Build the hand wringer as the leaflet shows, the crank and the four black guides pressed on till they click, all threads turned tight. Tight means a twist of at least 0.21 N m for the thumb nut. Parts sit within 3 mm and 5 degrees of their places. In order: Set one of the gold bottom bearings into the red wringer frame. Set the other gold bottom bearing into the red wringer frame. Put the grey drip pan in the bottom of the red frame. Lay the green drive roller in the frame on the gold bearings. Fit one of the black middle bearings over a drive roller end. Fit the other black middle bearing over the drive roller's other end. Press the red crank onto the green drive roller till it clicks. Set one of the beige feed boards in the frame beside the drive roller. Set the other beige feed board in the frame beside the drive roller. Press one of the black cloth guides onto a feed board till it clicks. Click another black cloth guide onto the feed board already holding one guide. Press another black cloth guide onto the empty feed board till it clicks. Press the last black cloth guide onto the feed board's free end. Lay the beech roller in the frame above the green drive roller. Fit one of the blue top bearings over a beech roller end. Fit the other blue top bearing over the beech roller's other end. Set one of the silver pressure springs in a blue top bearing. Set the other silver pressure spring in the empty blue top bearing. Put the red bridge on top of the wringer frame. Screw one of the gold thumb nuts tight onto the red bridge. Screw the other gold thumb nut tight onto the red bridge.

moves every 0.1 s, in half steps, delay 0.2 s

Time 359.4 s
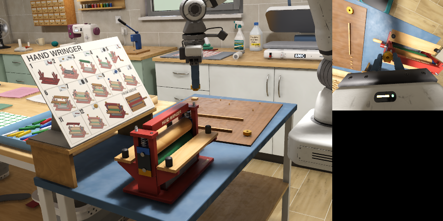C517 R516570525500600500487500401031e602472536

hold
hold
hold
R499500503
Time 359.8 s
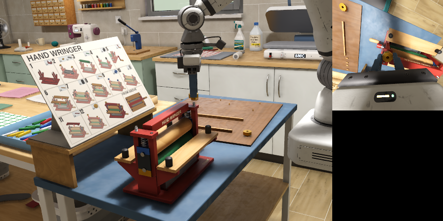C517 R515575524500600499487499401031e598474535

R498504501502500499500
R500508500
R500510500
R500510500
R500510500
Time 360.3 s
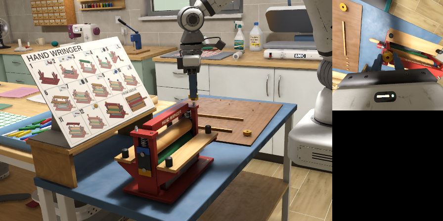C517 R515576524500600500487500401031e597474534

R500512500
R500512500
R500510500
hold
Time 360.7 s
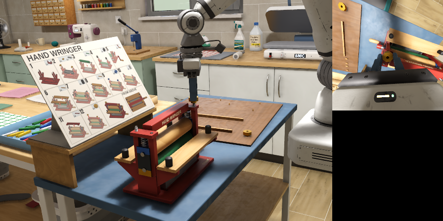C517 R515579524501600500487500401031e596475534

hold
R500502500500546500500
R500502500500592500500
R500502500500614500500
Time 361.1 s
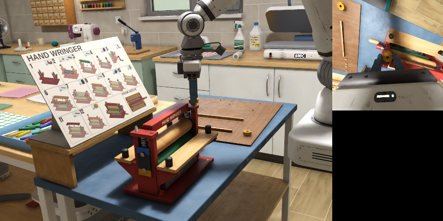C517 R515580524500600500487500401031e596475534

R500502500500616500500
R500502500500616500500
R500502500500616500500
R500502500500618500500
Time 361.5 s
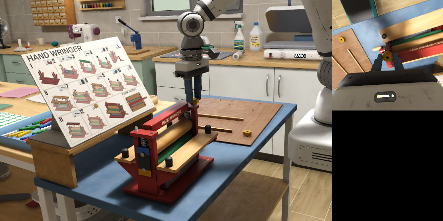C517 R515580524500600500425500433030e596475534

R500502500500618500500
R500502500500618500500
R500502500500616500500
R500502500500616500500
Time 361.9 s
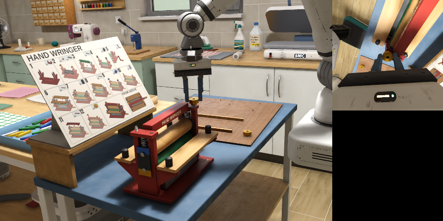C517 R515580524501600500400501509030e596475534

R500502500500616500500
R500502500500618500500
R500502500500618500500
R500502500500618500500
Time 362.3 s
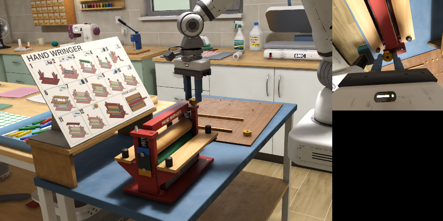C517 R515580524500600500438500579030e595475534

R500502500500616500500
R500502500500616500500
R500502500500616500500
R501502502500618500500
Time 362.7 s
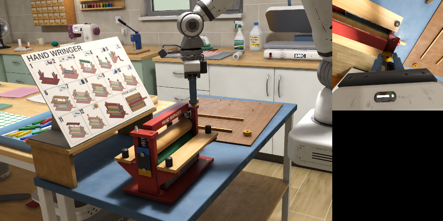C517 R515580524500600500516500599030e595475534

R501502502500618500500
R501502502500616500500
R501502502500616500500
R501502502500616500500
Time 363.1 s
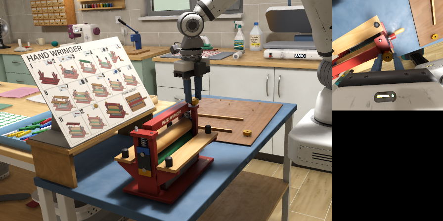C517 R515580524500600500583500555030e596475534

R501502502500616500500
R501502502500616500500
R501502502502618499500
R500502500502618499500
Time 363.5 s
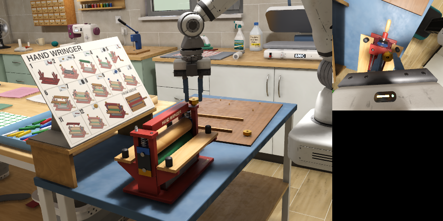C517 R515580524500600500597500477030e596475534

R500502500500610500510
R500502500500572500508
R500502500500524500500
R500500500500462500500
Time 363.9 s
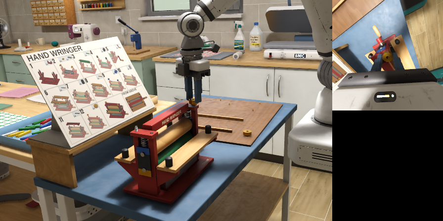C517 R515580524500600500551500414030e596475534

R501498502500414500500
R501498502500390500500
R498498501500386500500
R497500499500384500500
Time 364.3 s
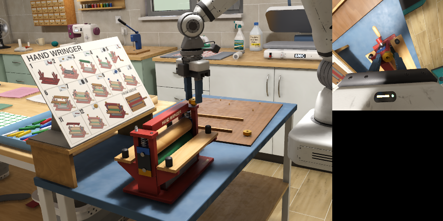C517 R515580524501600500564500423038e596475534

R499500498500384500500
R500500500500384500500
R500498500500384500500
R500498500500384500500
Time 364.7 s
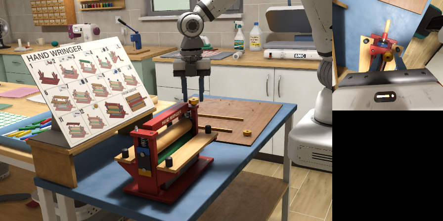C517 R515580524500600500600500494038e595475534

R499500498500384500500
R500500500500384500500
R500500500500386500500
R500498500500386500500
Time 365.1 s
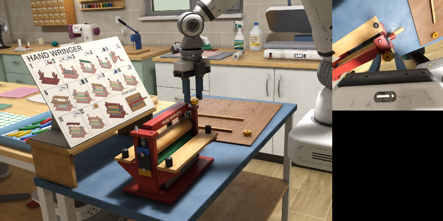C517 R514580524500600500573500569038e596475534

R501498497500384500500
R502500499500384500500
R502500499500384500500
R500500500500384500500
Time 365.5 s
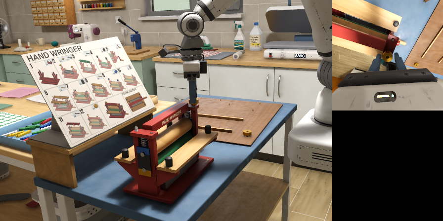C517 R514580524500600500500500600038e596475534

R500498500500384500500
R500498500500384500500
R502498499500386500500
R502500499500386500500
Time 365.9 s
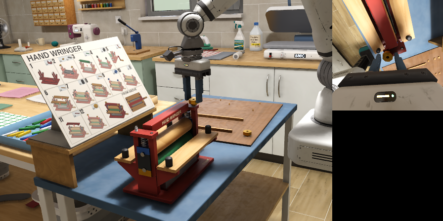C517 R515580524500600499427501568038e596475534

R503500501500384500500
R501500502500384500500
R501498502500384500500
R500498500500384500500
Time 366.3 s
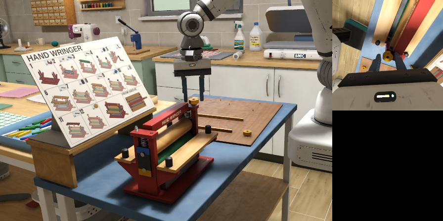C517 R515580524501600499400501494038e596475534

R500500500500384500500
R500500500500384500500
R501500502500392500493
R500498500500426500500
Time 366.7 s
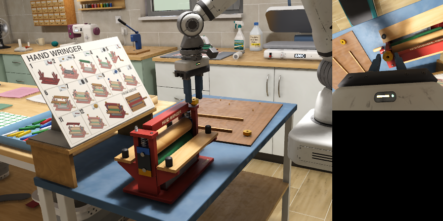C517 R515580524501600500437501423038e596475534

R500500500498466501500
R500500500498490501493
hold
hold
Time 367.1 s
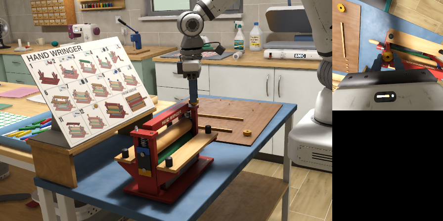C517 R515580524501600500486500401032e596475534

R501500502500500500493
R501500502500500500504
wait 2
R500498500502546499500
R500498500502592499500
R500498500500614500500
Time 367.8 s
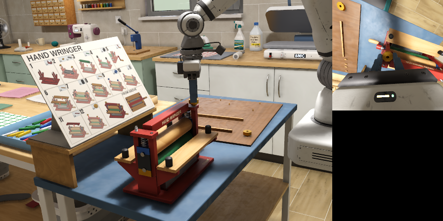C517 R515580524501600500487500401030e596475534

R500498500500616500500
R500498500500616500500
R500498500500616500500
R500498500500616500500
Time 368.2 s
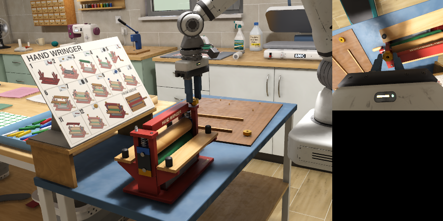C517 R515580524501600500425500434030e596475534

R500498500500616500500
R500498500502616499500
R500498500502616499500
R500498500500616500500
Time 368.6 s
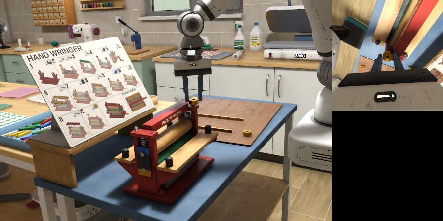C517 R515580524500600499400500509030e596475534

R500498500500616500500
R500498500500616500500
R500498500500616500500
R500498500500616500500
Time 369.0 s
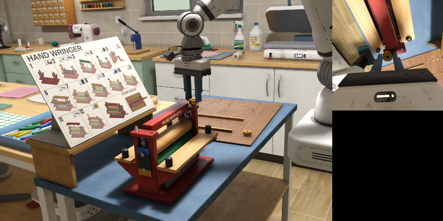C517 R515580524500600500439500579030e596475534

R500498500500616500500
R500498500500616500500
R500498500500616500500
R500498500500616500500
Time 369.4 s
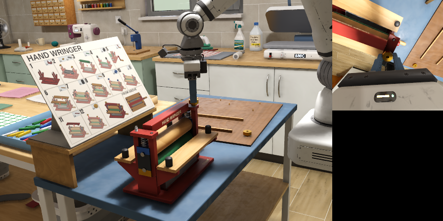C517 R515580524500600500516500599030e596475534

R500498500500616500500
R501498502500616500500
R501498502500616500500
R501498502500616500500
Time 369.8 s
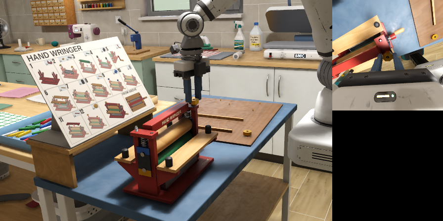C517 R515580524500600500583500556030e596475534

R500498500500616500500
R500498500502618499500
R500498500502618499500
R500498500500616500500
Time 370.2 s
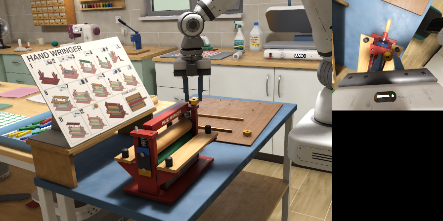C517 R515580524500600500597500477030e596475534

R500498500500608500510
R500498500500572500508
R501500502500524500500
R501500502501462502500
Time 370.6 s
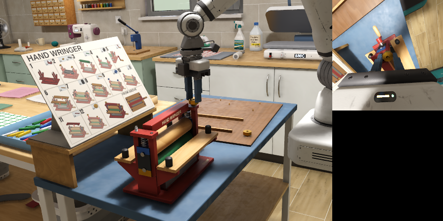C517 R515580524501600500551500414034e595475534

R500500500500414500500
R500500500500390500500
R500500500500386500500
R500500500500384500500
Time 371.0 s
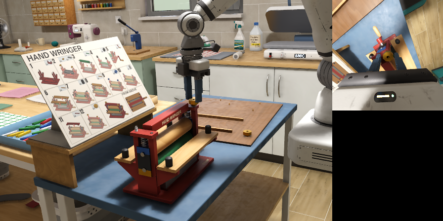C517 R515580524500600501564500423038e596475534

R500498500500384500500
R499500498500384500500
R500500500500384500500
R500500500500384500500
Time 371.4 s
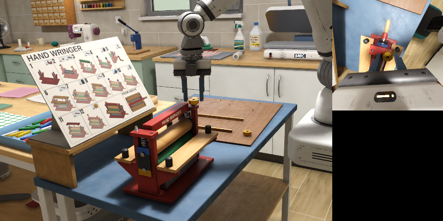C517 R515580524500600500600500494038e596475534

R500500500500384500500
R499500498500386500500
R499498498500386500500
R499498498500384500500
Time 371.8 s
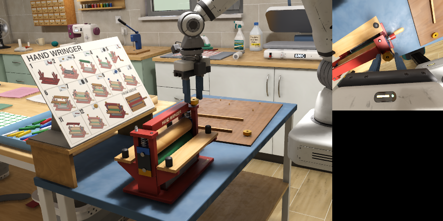C517 R515580524500600500573500569038e596475534

R500500500500384500500
R502500499500384500500
R502500499502384499500
R502500499502384499500
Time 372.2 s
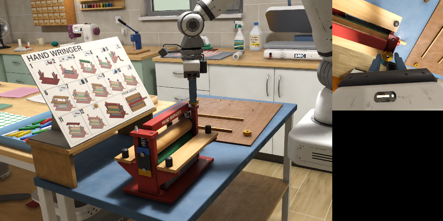C517 R514580524500600499500501600038e596475534

R500500500500384500500
R500500500500384500500
R501498502500386500500
R503498501500386500500
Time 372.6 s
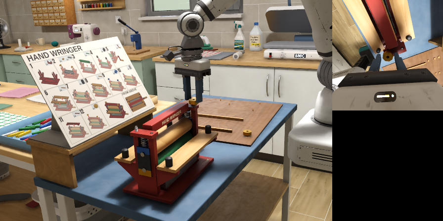C517 R515580524500600500427501568038e596475534

R502500499500384500500
R500500500500384500500
R500500500500384500500
R501500502500384500500
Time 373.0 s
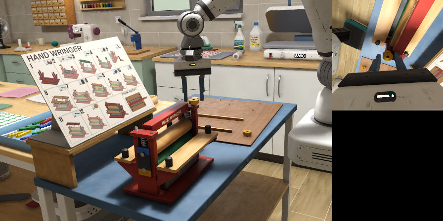C517 R515580524501600500400501494038e596475534

R501500502500384500500
R501498502500384500500
R500498500500392500493
R500500500500426500500
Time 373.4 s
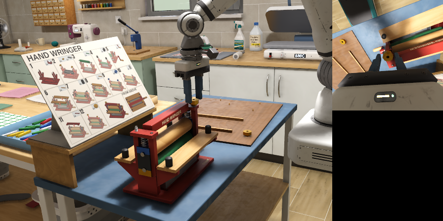C517 R515580524501600500437501423038e596475534

R500500500500466500500
R501500502500490500493
hold
hold
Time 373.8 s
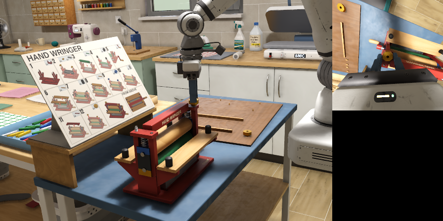C517 R515580524501600500486500401032e596475534

hold
hold
R500500500500546500500
R500502500500592500500
R500502500500614500500
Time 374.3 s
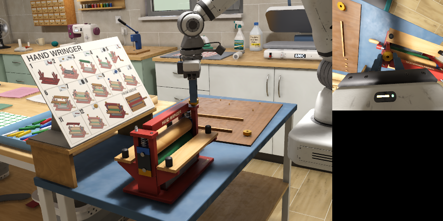C517 R515580524501600500485500401031e596475534

R500502500500614500500
R500502500500616500500
R500502500500616500500
R500502500500616500500
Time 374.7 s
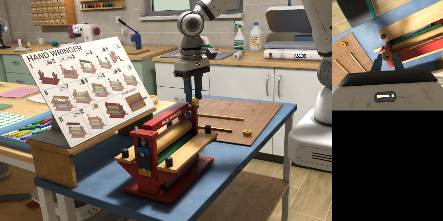C517 R515580524501600500419501441031e596475534

R500502500500616500500
R500502500500616500500
R500502500500616500500
R500502500500618500500
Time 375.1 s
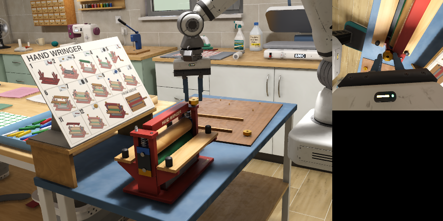C517 R515580524501600500402501519031e596475534

R500502500500618500500
R500502500500616500500
R500502500500616500500
R500502500500616500500
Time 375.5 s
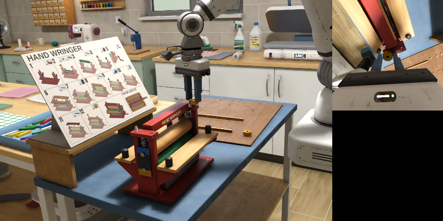C517 R515580524500600500448501585031e596475534

R500502500500616500500
R500502500500616500500
R500502500500616500500
R500502500500616500500
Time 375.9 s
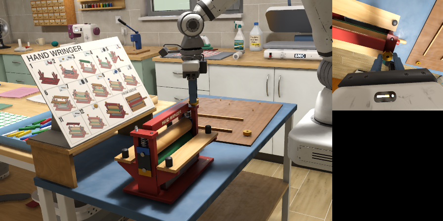C517 R515580524500600500526500596031e596475534

R501502502500616500500
R501502502500616500500
R501502502500616500500
R501502502500616500500
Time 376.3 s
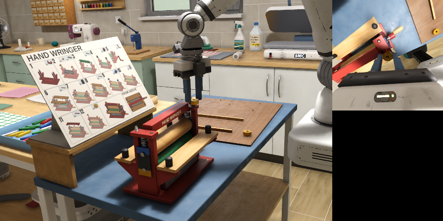C517 R515580524500600500589500546031e596475534

R501502502500616500500
R501502502500616500500
R501502502500616500500
R501502502500616500500
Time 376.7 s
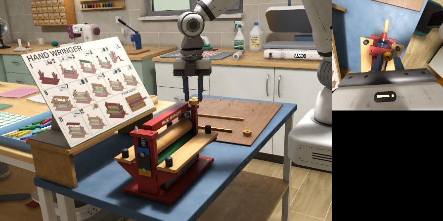C517 R515580524500600500594500467031e596475534

R501502502500608500510
R501502502500572500508
R501502502502526499500
R500500500500464500500
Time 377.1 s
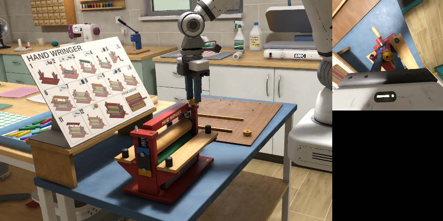C517 R515580524500600500545500410033e596475534

R499498498500414500500
R500498500500388500500
R498500501500384500500
R498500501500384500500
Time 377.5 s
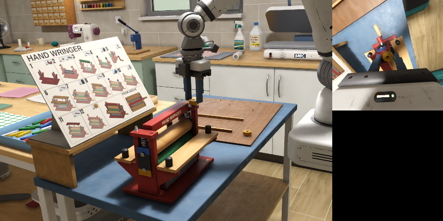C517 R515580524500600500571500430039e596475534

R500500500500384500500
R499500498500384500500
R499500498500384500500
R499500498500386500500
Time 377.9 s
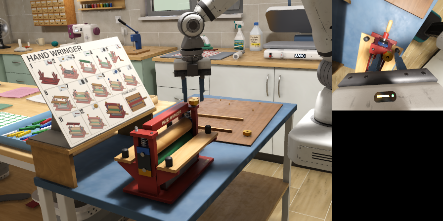C517 R515580524500600500600500504039e596475534

R500498500500386500500
R500498500500384500500
R500500500500384500500
R500500500500384500500
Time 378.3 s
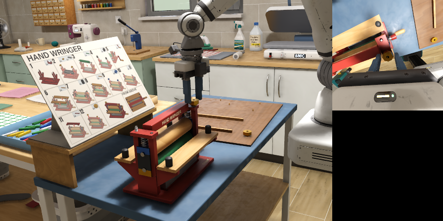C517 R515580524500600500566500575039e596475534

R502500499500384500500
R502500499500384500500
R502500499500384500500
R500500500500384500500
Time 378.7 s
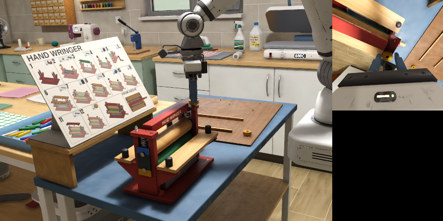C517 R515580524500600499490501599039e596475534

R500500500500386500500
R500500500500386500500
R502500499501384502500
R502498499501384502500
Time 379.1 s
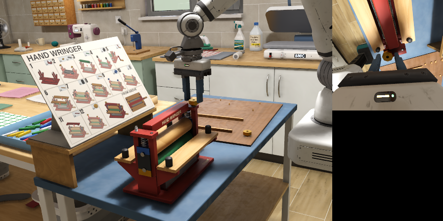C517 R515580524501600499421501561039e595475534

R503498501500384500500
R501500502500384500500
R500500500500384500500
R500500500500384500500
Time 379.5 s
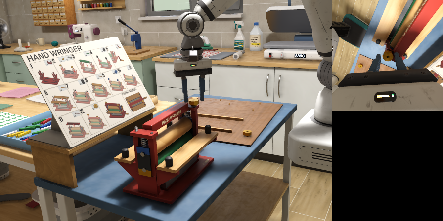C517 R515580524501600500401501483039e596475534

R500500500500386500500
R501500502500386500500
R501500502500392500493
R500498500500426500500
